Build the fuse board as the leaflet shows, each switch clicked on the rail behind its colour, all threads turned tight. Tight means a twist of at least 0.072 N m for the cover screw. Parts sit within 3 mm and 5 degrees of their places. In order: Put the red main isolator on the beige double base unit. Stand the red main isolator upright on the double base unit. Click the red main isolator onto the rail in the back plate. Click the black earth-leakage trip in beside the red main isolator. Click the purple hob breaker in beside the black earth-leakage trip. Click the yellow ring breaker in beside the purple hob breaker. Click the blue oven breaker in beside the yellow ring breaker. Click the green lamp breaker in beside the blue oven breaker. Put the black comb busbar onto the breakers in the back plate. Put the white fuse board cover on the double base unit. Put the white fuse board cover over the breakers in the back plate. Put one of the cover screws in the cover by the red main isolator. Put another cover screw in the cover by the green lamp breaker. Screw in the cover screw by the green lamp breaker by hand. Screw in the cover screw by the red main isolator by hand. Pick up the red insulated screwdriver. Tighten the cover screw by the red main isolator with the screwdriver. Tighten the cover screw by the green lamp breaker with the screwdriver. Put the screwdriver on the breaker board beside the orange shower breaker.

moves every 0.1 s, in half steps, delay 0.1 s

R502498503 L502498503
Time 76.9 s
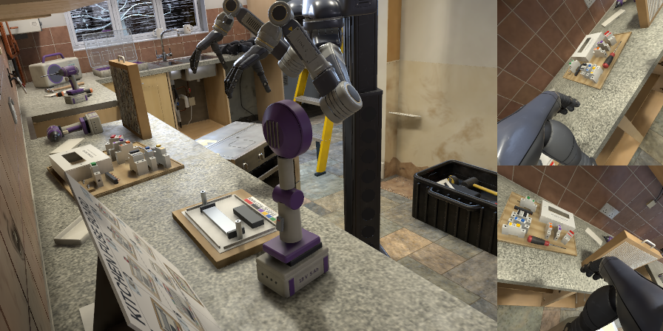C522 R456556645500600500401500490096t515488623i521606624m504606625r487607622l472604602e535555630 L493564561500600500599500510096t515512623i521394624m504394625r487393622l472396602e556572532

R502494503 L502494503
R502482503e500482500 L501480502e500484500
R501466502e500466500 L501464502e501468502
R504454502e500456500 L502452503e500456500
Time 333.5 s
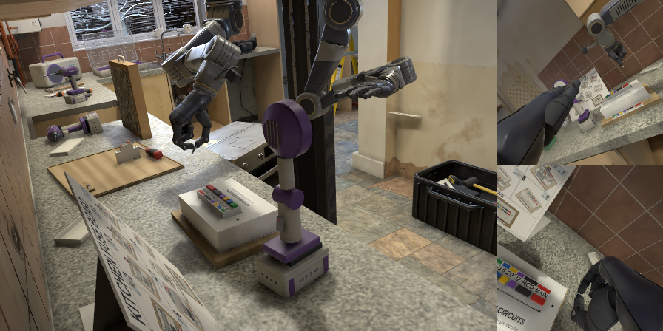C522 R457579482500600500413500451000t518536606i519553607m507543568r490541560l478540555e444541564 L559579508453576455555565553028t555396574i526358600m504347602r482355597l460377585e543584582

R499500503
R501506502
R501536502
R501566502
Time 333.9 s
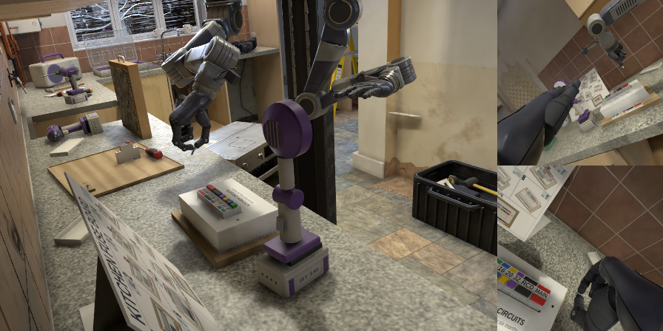C522 R457581482500600500413500451000t518536606i519553607m507543568r490541560l478540555e444542564 L559579508453576455555564553028t555396574i526358600m504347602r482355597l460377585e543584582

R503574501
R503568501
R502558503e508516505
R500546504
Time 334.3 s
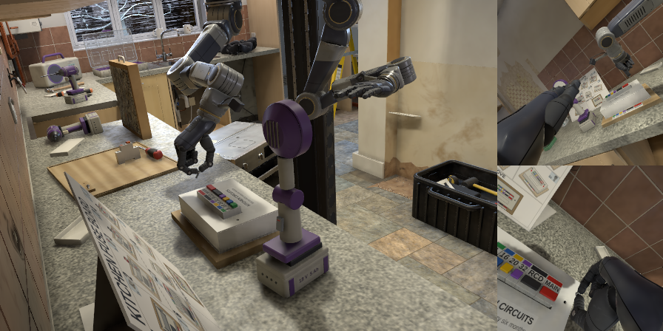C522 R458597481500600500413500451000t518536606i519553607m507543568r490541560l478540555e447548566 L559579508453576455555564553028t555396574i526358600m504347602r482355597l460377585e543584582

R499524503
R499506503
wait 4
R499500503
R498500504
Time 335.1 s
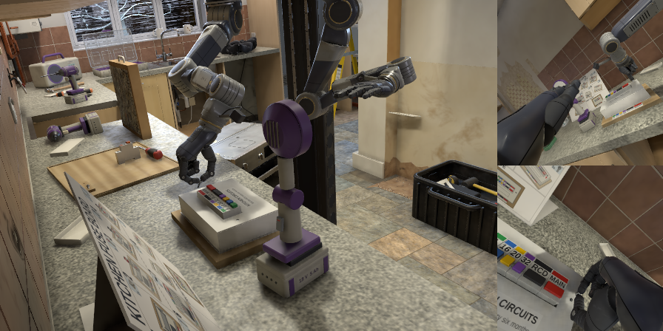C522 R458602481500600500413500451000t518536606i519553607m507543568r490541560l478540555e447550567 L559579508453576455555564553028t555396574i526358600m504347602r482355597l460377585e543584582

hold
hold
hold
R501498502503498493500
R501498502506498484500
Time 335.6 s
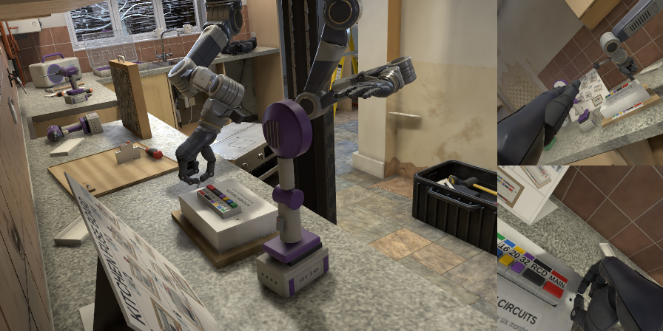C522 R457602482500600500413500451000t518536606i519553607m507543568r490541560l478540555e447550567 L559579508453576455555564553028t555396574i526358600m504347602r482355597l460377585e543584582

R499498503508500478500
R500500504506500480500
R500500504507500481500
R499500503509500480500
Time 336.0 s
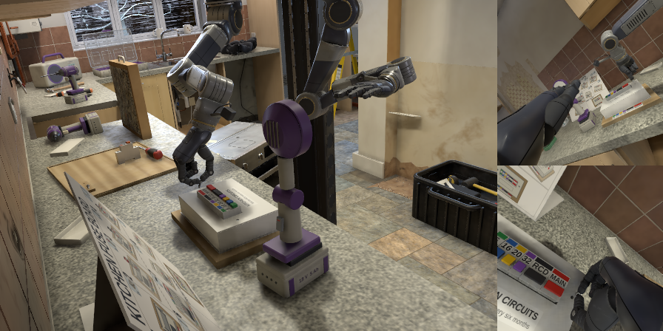C522 R458602482512599505414513451000t518536606i519553607m507543568r490541560l478540555e446549567 L559579508453576455555564553028t555396574i526358600m504347602r482355597l460377585e543584582

R501498502506500480500
R502500503506500480500
R500500504507500481500
R499500503507500481500
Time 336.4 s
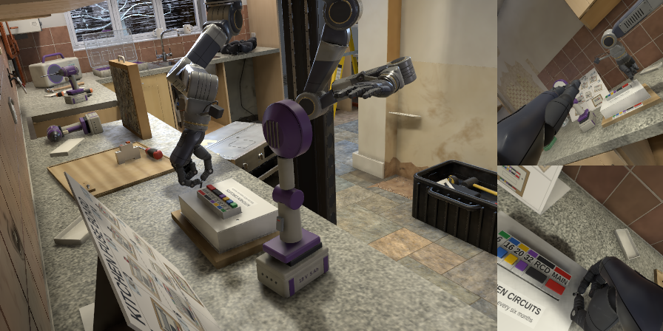C522 R459602482529595511418530452000t518536606i519553607m507543568r490541560l478540555e446549567 L559579508453576455555564553028t555396574i526358600m504347602r482355597l460377585e543584582

hold
hold
hold
hold
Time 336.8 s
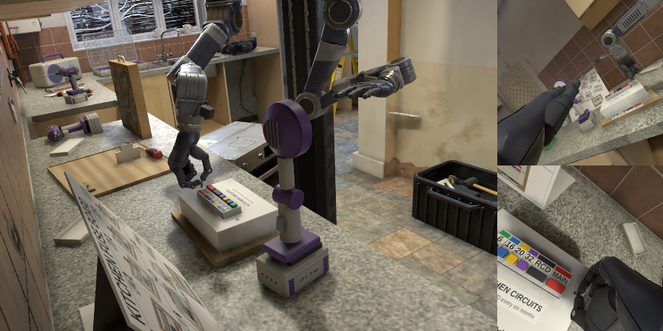C522 R459602482537592513420539453000t518536606i519553607m507543568r490541560l478540555e446548566 L559579508453576455555564553028t555396574i526358600m504347602r482355597l460377585e543584582

R499502503
R498504504502500499500
R499504503i500499500r500500501
R499504503
R499504503
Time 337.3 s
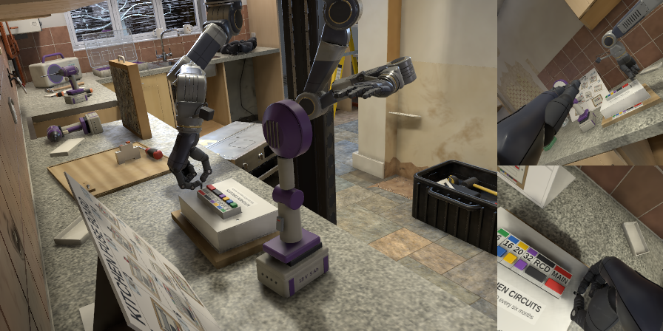C522 R459603483537592514421539454000t518536606i519553607m507543568r490541560l478540555e447548566 L559579508453576455555564553028t555396574i526358600m504347602r482355597l460377585e543584582

R499504503
R502504503t499503498
R500504504
R499504503
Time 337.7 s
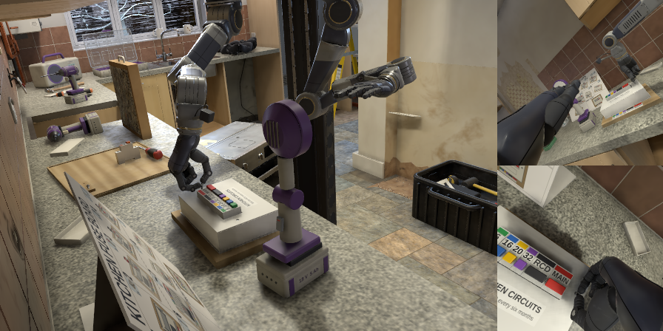C522 R459604482537592514421539454000t517536606i519554608m507543568r490541561l478540555e447548566 L559579508453576455555564553028t555396574i526358600m504347602r482355597l460377585e543584582

hold
R502502503
R502504503
hold
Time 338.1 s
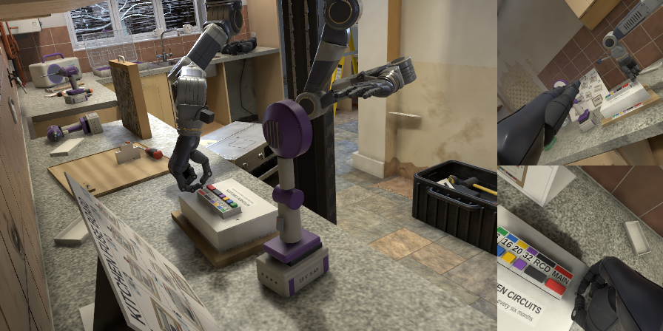C522 R459605482537592514421539454000t517536606i519554607m507543568r490541561l478540555e447548566 L559579508453576455555565553028t555396574i526358600m504347602r482355597l460377585e543584582

Rt501503499i500498500r500500499
Rt501504499i500497500m500501499
Rt501504498r500501498l501501499
Rm500501498
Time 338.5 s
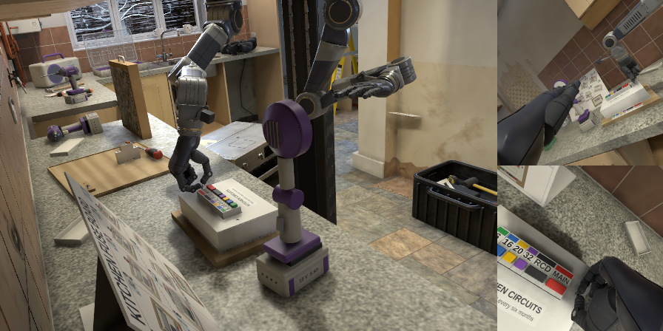C522 R459605482537592514421539454000t517536606i519553607m507544568r490541560l478540555e447548566 L559579508453576455555565553028t555396574i526358600m504347602r482355597l460377585e543584582

R499500503l500501499
R500498504499500498500l500500499
hold
R502498506i500498499
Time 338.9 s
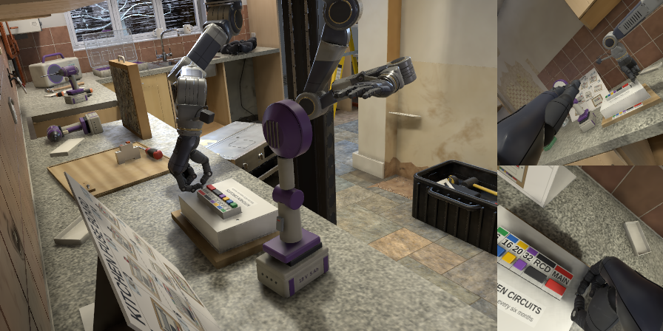C522 R459605482537592514421539454000t517535606i519553608m507545566r490542559l478541554e447549566 L559579508453576455555564553028t555396574i526358600m504347602r482355597l460377585e543584582

hold
R500498504
Rt501504498i500499500m500499501r500500501l500500501
Rm500499502r500499501
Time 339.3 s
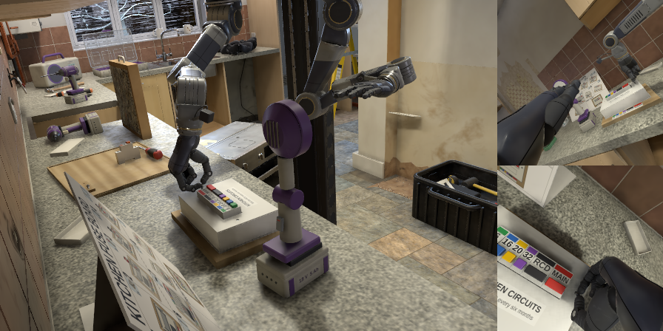C522 R459605483538592514421540453000t517535606i519553608m507545566r490542559l478541553e446549567 L559579508453576455555564553028t555396574i526358600m504347602r482355597l460377585e543584582

hold
R500498500
R499498498499500503500
R497500499
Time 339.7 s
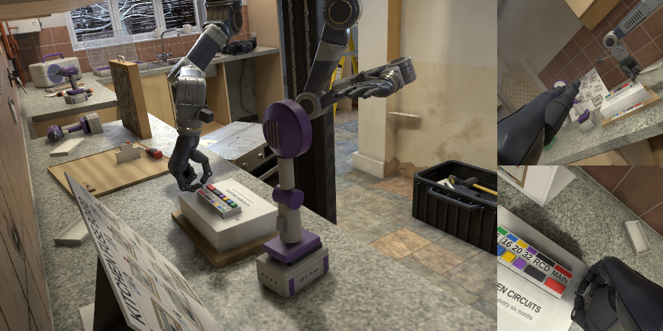C522 R459605483538592514421540453000t517536606i519553608m507544567r490541560l478541554e447549567 L559579508453576455555564553028t555396574i526358600m504347602r482355597l460377585e543584582

R498502501
hold
Ri500497499r500500501l501499501
R502500503
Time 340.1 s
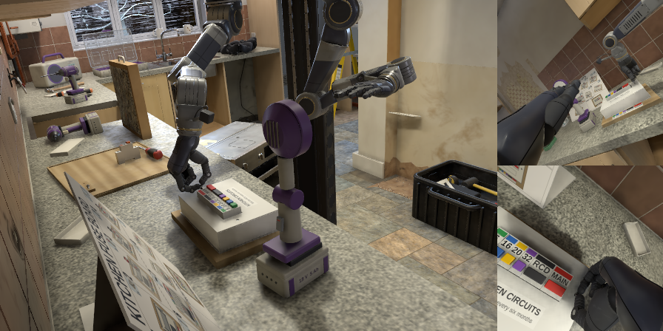C522 R458605482537592513420538453000t518537605i519554608m507544568r490541560l478541554e447549566 L559579508453576455555565553028t555396574i526358600m504347602r482355597l460377585e543584582

Rt500502500
hold
R503502505t500503499
Rr500500499l500501499
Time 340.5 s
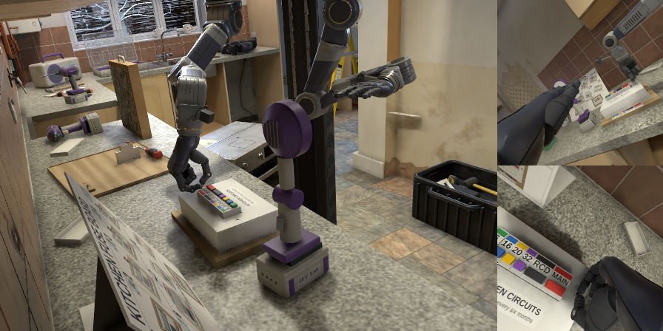C522 R458605482537592513420538453000t518536606i519553608m507544568r490541561l479540555e447549566 L559579508453576455555564553028t555396574i526358600m504347602r482355597l460377585e543584582

R499502506i501497498m500500499r500501498
hold
R498502504m500501498l500500499
Rr500500499
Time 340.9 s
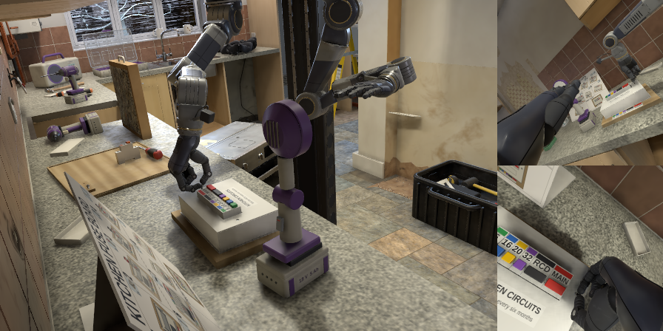C522 R458605482537592513420538453000t517536606i519553608m507544567r490542559l478541554e447549566 L559579508453576455555565553028t555396574i526358600m504347602r482355597l460377585e543584582

R497502502
R498502501
hold
R501504502
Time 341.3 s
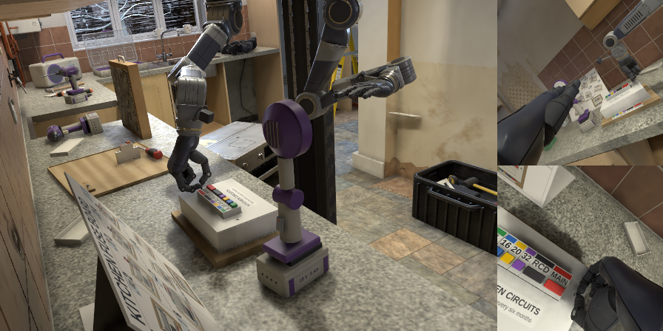C522 R458605482537592513420539453000t517536606i519553608m507545565r490542558l478541553e447549566 L559579508453576455555565553028t555396574i526358600m504347602r482355597l460377585e543584582

hold
hold
hold
R499500503
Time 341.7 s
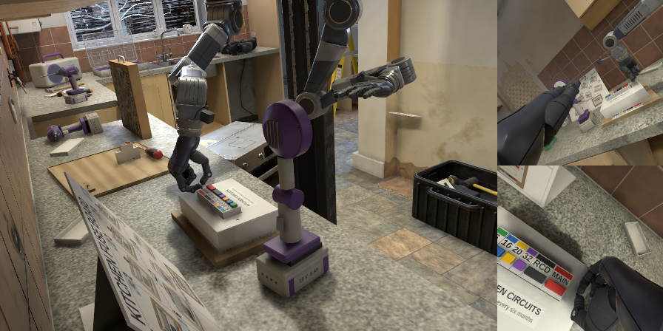C522 R458605482537592513420539453000t517536606i519553608m507545565r490542558l478541553e447549566 L559579508453576455555565553028t555396574i526358600m504347602r482355597l460377585e543584582

R499496503
Ri500498499
Rm500500501r500500501
Rt501503499l501500501
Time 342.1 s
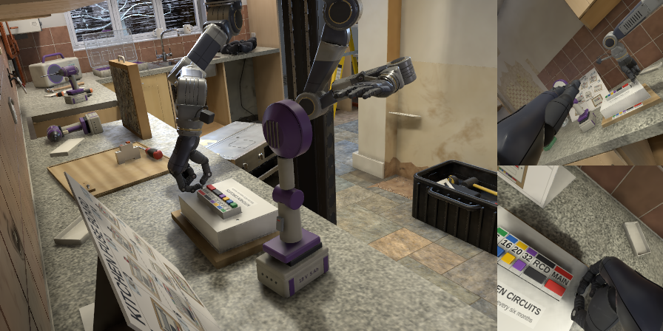C522 R458605482537592514420539453000t517536606i519553608m507545565r490542558l478541553e447549566 L559579508453576455555564553028t555396574i526358600m504347602r482355597l460377585e543584582

R501498502m500499502
Rr500500501
R501500502
hold
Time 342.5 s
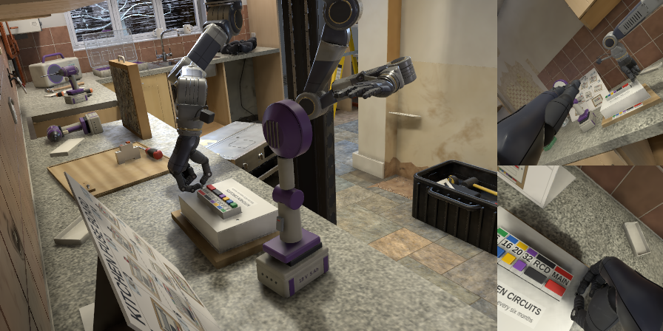C522 R458605482537592514420539453000t517536607i519553608m507544567r490542560l479540554e447549566 L559579508453576455555565553028t555396574i526358600m504347602r482355597l460377585e543584582

hold
R500502504
hold
R499502506
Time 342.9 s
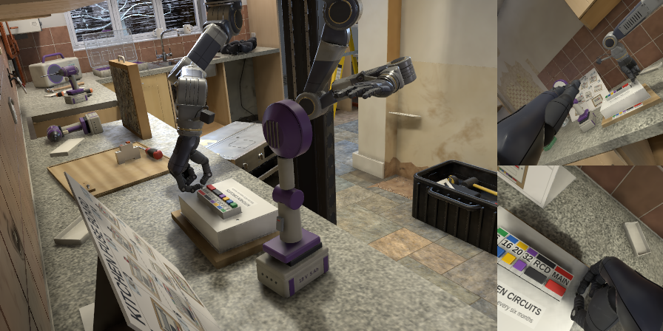C522 R458605482537592513420539453000t517536607i519553608m507544567r490542560l479540554e447549566 L559579508453576455555564553028t555396574i526358600m504347602r482355597l460377585e543584582

hold
hold
hold
R500500504
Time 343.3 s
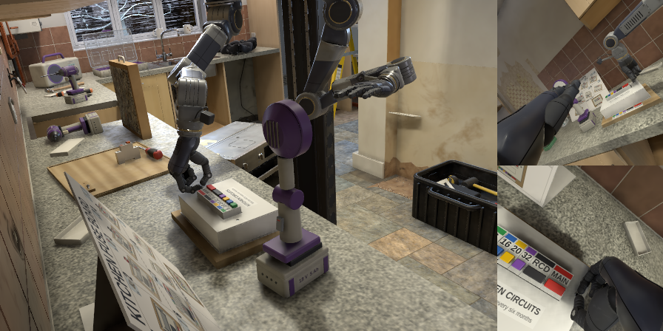C522 R458606482537592513420539453000t518536607i519553608m507544567r490542560l479540554e447549567 L559579508453576455555564553028t555396574i526358600m504347602r482355597l460377585e543584582

R499500506
R499502506
R499504503
R499504503
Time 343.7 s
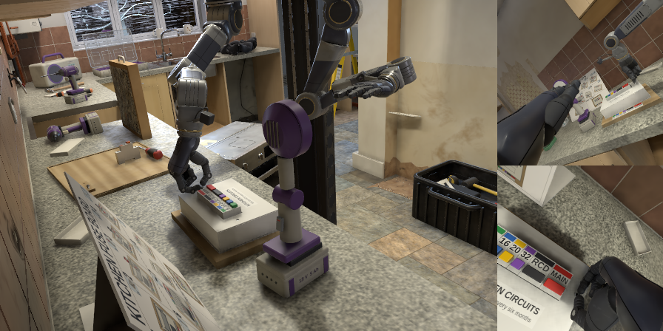C522 R458606483537592513420539453000t518536607i519553608m507544567r490542560l479540554e447550567 L559579508453576455555564553028t555396574i526358600m504347602r482355597l460377585e543584582

R499506503i500499499
Rt500501500i500499500
Rt500499500i500501500
Rt500498500i500503500
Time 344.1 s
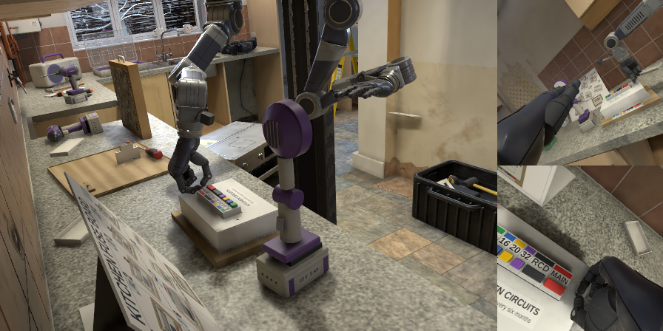C522 R458606483536592513420538453000t518536607i519553608m507544567r490542560l479540554e447550567 L559579508453576455555565553028t555396574i526358600m504347602r482355597l460377585e543584582

Rt500496500i499505500
Rt500496500i499506501
Rt500495500i498512502m500500502r500500502l500500502
R499504503t500499499i498514502m500500505r500498503l500498503
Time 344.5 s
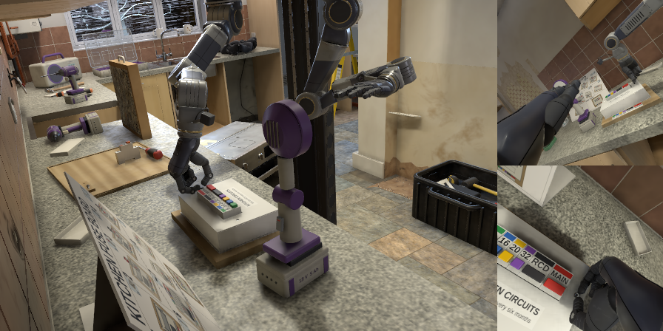C522 R458606483536592513420538453002t518532607i519553606m507544567r490542560l479540554e447550567 L559579508453576455555565553028t555396574i526358600m504347602r482355597l460377585e543584582

Ri498514503m499500505r500498503
Ri498512503m499499503r500499503l500499503
Ri498511503m500500502
Ri498510503r500500502
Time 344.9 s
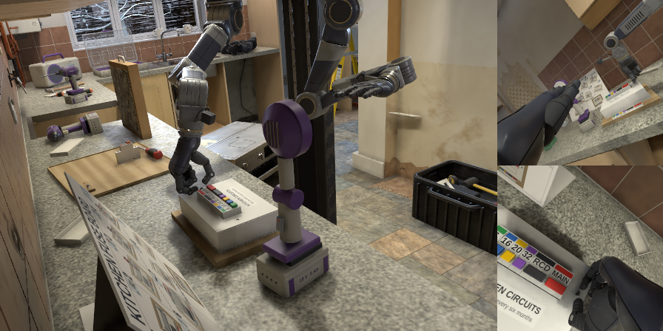C522 R459606483536592513420538453007t518530606i518561606m506543572r490540563l479539557e447550567 L559579508453576455555565553028t555396574i526358600m504347602r482355597l460377585e543584582

Ri499509503l500500501
Ri499508504r500500501
Ri499507504
hold
Ri499506503 Lt511508504i499502502m500508508r500502502
Ri499506503 Lt523532520i494513512m499547524r501520515l501508507
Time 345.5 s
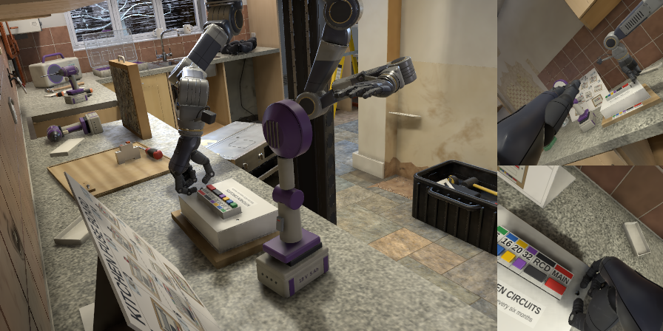C522 R458606483536593512420537453008t518531606i518564608m507543574r490540566l478539559e447549567 L559579508453576455555565553028t555396574i526358600m504347602r482355597l460377585e543584582

Lt514562538i491524518m500592508r504572520l506543519
Ri499505503 Lt480585545i491525516m502594468r507597485l515575500
Lt442585530i495521511m503558450r506575455l517570468
Lt447557512r504532451l505540460
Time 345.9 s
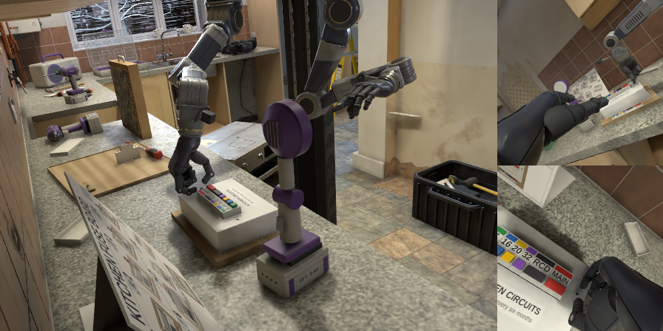C522 R458606482536593512420537453008t518531606i518564608m507543574r490540566l478539559e447549567 L559579508453576455555565553028t572454612i517384619m504439611r486428615l473422603e543584582

Lt471528499l505509474
Ri499505503 Lt490511497m500500496r500501492l504500491
R499504506 L498492501502500499500t494496500i500504501l502499496
R499474506i499505502 L498458497510500489500t495486501i500512502m500500499e544514498
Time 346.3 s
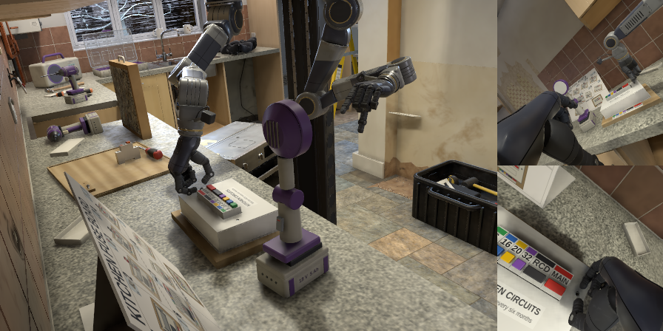C522 R458606482536593512420537453008t518531606i518564608m507543574r490540566l478539559e447549567 L559579508453576455555565553071t520511624i515394624m506456575r490460567l477462562e543584582

R497438507i499504501e482476495 L497426488519500481500t497485499i500511501e598526482
R496412517i500498498e471472500 L497436462523500476500t499489495i500514495
R494412535i501496498 L500466433526500474500t500490488i500512489
R484440563i501496498 L500500419523500476500t501489484i501513483
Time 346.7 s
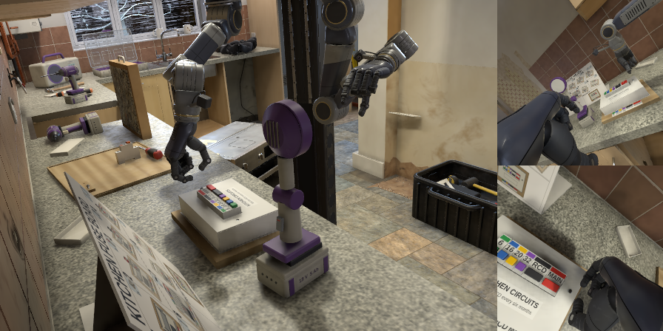C522 R458597483536592513420538453010t518531606i517568610m507543574r490540566l478539559e443546567 L559569505462585464561553559050t515496624i515406625m506456574r490460566l479461560e562589577

R472470589 L499526413519498478500t501490487i501511487
R466488603 L495538415519498481500t501488493i501510494
R466492605e456540576 L495542418519500481500t501490498i501510499e553478438
R467492607502500499500e462536577 L498544416519500481500t501489499i501511500e549474435
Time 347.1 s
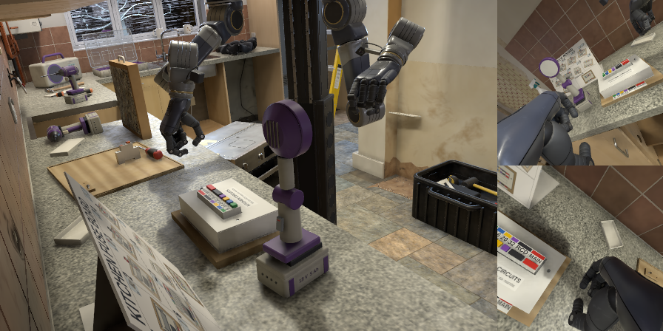C522 R453585501536592513420538453008t518531606i518564608m507543574r490540566l478539559e432552579 L559572485480596482569527567026t517481607i516425608m506456574r490460566l479461560e582587559

R468492606e470534579 L502544415516498480500i501505500
R469492603e477534579 L500544415516498480500i500505500
R469492603e472520582 L500542422517500482500t500501500
R467492604e460498590 L500526452510500489500t500501500i500502500
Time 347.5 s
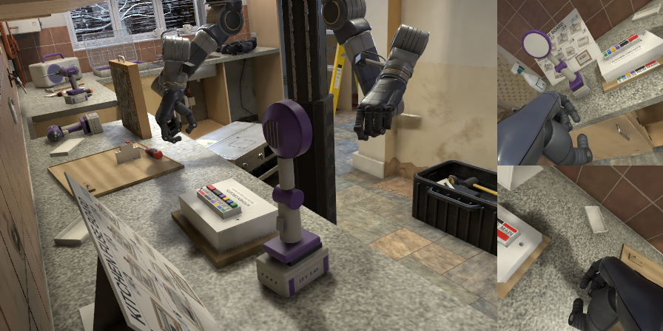C522 R446583524537592512420538453008t518531606i518564608m507543574r490540566l478539559e425560597 L559581466495600495572507569010t518471606i518435608m506456574r490460566l479461560e591580543

R467492604e451480598 L501510487t500499500
R467492607e454468606 Lt500500499i501502499l500500499
R467490607e460458611 Lt500497499i501505498m500500498r500500498l500500498
R467490604e467448619 Lt500499500i500500499m500500501r501500500l501500500
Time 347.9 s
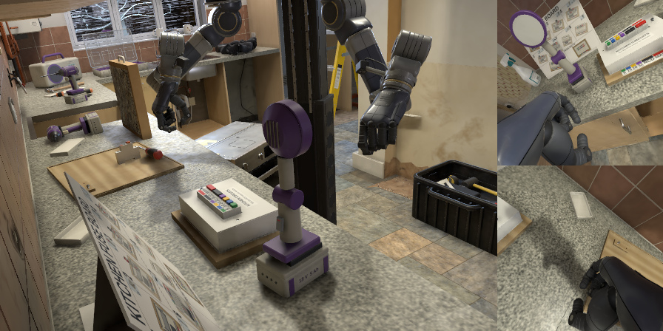C522 R439582546536592513420538453008t518531606i518564608m507543574r490540566l478539559e416557619 L559585460500600500572500569009t517471606i518437608m506456574r490460566l478461560e592577538

R469492603e479438626 Li499498501m500500501r500500501
R471492602e500448626 Lr500500501l500500501
R469492603e529474622
R469492603e549492616
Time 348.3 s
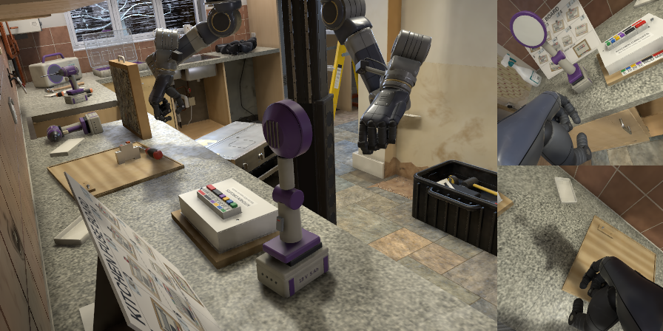C522 R431580569537592513420538454008t518531606i518564608m507543574r490540566l478539559e413546647 L559585460500600500572500569008t517469606i518437608m506456574r490460566l479461560e592577538

R472492597e559496602
R484494560
hold
hold
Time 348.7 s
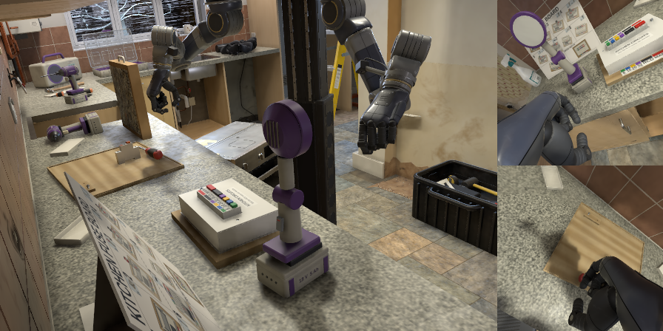C522 R426578588537592513420538453008t518531606i518564608m507543574r490540566l478539559e424545668 L560585460500600499572501569008t517469606i518437608m506456574r490460566l478461560e592577538

hold
hold
hold
R502498506
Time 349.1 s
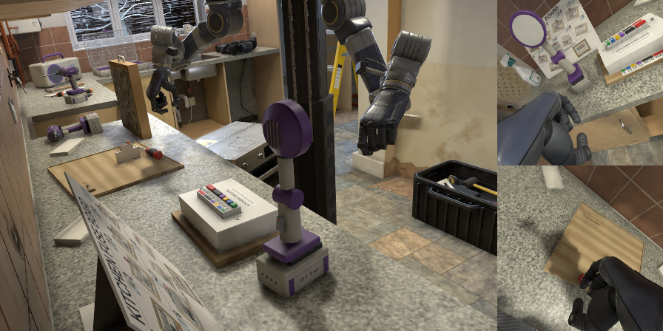C522 R426578587537592514420539453008t518531606i518564608m507543574r490540566l478539559e423545668 L559585460500600500572500569008t517469606i518437608m506456574r490460566l478461560e592577538

L502498503
R501500502
hold
hold
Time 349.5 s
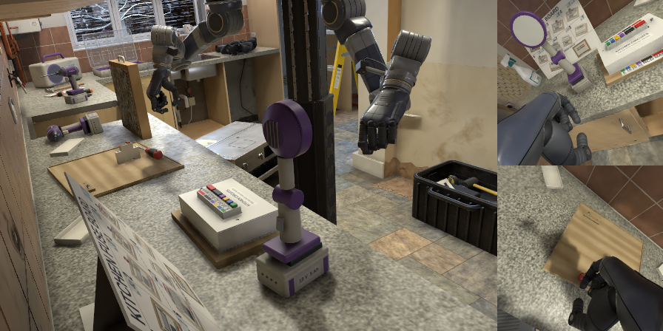C522 R426578588537592513420539454008t518531606i518564608m507543574r490540566l478539559e424545668 L560585460500600500572500569008t517469606i518437608m506456574r490460566l478461560e592577538

hold
L502498503 B500500498
B500500493
B500500486
B500500478
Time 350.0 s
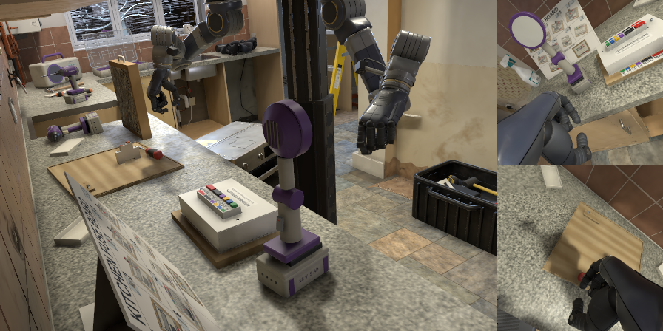C522 R426578589537592513420539454008t518531606i518564608m507543574r490540566l478539559e424545669 L558585460500600500573500569008t517469606i518437608m506456574r490460566l478461560e591577538

B500500470
B500500463
B500500457
B500500451
